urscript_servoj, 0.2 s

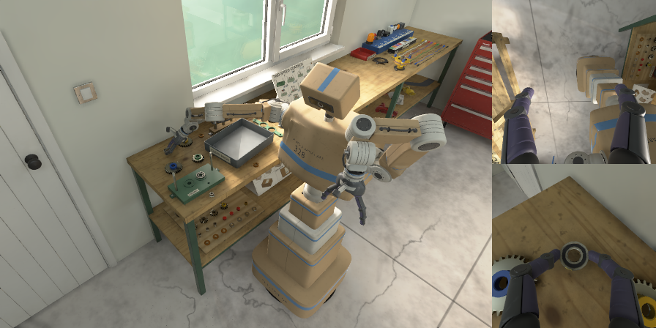R joints 100 30 119 77 42 -22 -64, 389 -753 44, 47 -44 -76, -68 -73 0, 40, tips 0 -28 145, 0 29 146. L joints 165 23 -134 98 -84 62 -129, 329 281 366, 0 0 -100, 0 -100 0, 126, tips 0 75 146, 0 -74 147. Torso joints 450. Base. Camera 1025 539 1151, -52 -54 -66, -72 69 0
servoj([1.7515, 0.5152, 2.0849, 1.3388, 0.7250, -0.3905, -1.1175]) # right
rq_move(173) # right
set_thumb([0.000, -0.028, 0.145]) # right
set_index([0.000, 0.029, 0.146]) # right
servoj([2.8782, 0.4039, -2.3344, 1.7024, -1.4665, 1.0761, -2.2590]) # left
rq_move(0) # left
set_thumb([0.000, 0.075, 0.146]) # left
set_index([0.000, -0.074, 0.147]) # left
set_torso([0.450])
set_base([0.000, 0.000, 0.0000])

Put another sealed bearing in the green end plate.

servoj([1.7926, 0.3888, 2.0463, 1.5171, 0.7978, -0.4650, -1.2100]) # right
rq_move(203) # right
set_thumb([0.000, -0.015, 0.142]) # right
set_index([0.000, 0.009, 0.140]) # right
servoj([2.8782, 0.4046, -2.3336, 1.7029, -1.4662, 1.0759, -2.2580]) # left
set_base([0.000, 0.000, -0.0001])
